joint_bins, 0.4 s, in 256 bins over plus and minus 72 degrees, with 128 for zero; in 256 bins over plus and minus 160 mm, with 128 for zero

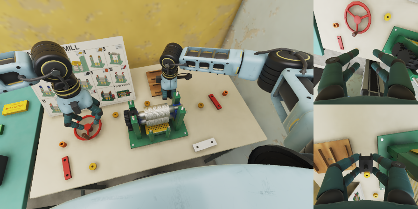R joints 69 38 -89 92 -108 78 64, 481 -152 81, 0 0 -100, -99 14 0, 24, tips 19 -20 130, 19 21 131, -19 20 130, -19 -20 130. L joints 97 48 -104 120 -83 87 -6, 364 160 205, -15 6 -99, 22 -97 -9, 29, tips 18 23 131, 19 -23 131, -19 -23 131, -19 22 131. Torso joints 766. Base. Camera 119 -15 649, 48 -12 -87, -23 -97 0

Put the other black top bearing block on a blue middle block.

144 134 138 144 143 148 112 21 128 128 128 128 128 128 128 128 128 128 128 128 119 154 118 112 131 118 99 67 128 128 128 128 128 128 128 128 128 128 128 128 130 128 128 128
